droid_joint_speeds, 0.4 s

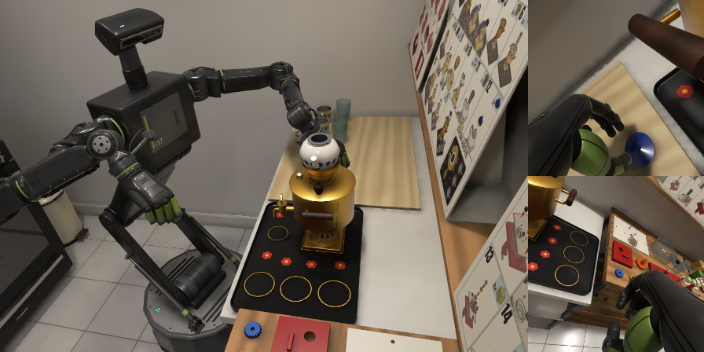R joints 100 81 -77 133 -102 83 -129, 392 -300 257, 0 0 -100, 100 0 0, 8, tips 17 31 106, 18 64 108, 7 43 74, -10 41 66, -22 39 60. L joints 82 51 -91 102 48 -74 77, 554 258 93, -1 0 -100, -95 -32 1, 30, tips 15 -24 125, 24 -69 126, 6 -69 125, -10 -40 66, -21 -39 60. Torso joints 375. Base. Camera 1024 -708 827, -51 65 -56, 83 55 -12

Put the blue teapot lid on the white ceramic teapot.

[0.00, 0.00, 0.00, 0.00, 0.00, 0.00, 0.00, 0.92, 0.000, 0.000, 0.000, 0.000, 0.000, 0.000, 0.000, 0.000, 0.000, 0.000, 0.000, 0.000, 0.000, 0.000, 0.000, -0.04, -0.01, -0.01, -0.02, -0.03, 0.03, 0.01, 0.69, 0.000, 0.000, 0.000, 0.000, 0.000, 0.000, 0.000, 0.000, 0.000, 0.000, 0.000, 0.000, 0.000, 0.000, 0.000, 0.000, 0.000, 0.000, 0.000]
